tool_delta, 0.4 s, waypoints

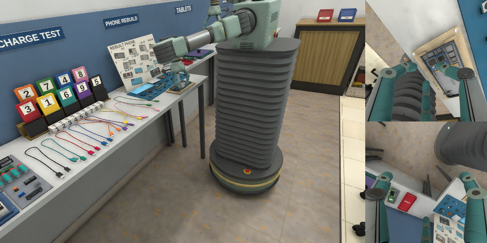R 216 229 1582, 0 100 0, -54 0 -84, 142, tips 0 -82 147, 71 41 147, -71 41 147. L -47 469 1144, 12 99 -8, -83 14 54, 46, tips 0 32 148, 26 -15 146, -26 -15 147. Base. Camera 1310, -4 54 84, 100 8 0

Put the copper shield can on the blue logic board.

R500500500 L500499492500500500524t500514499i514492500m486492500 B500500500
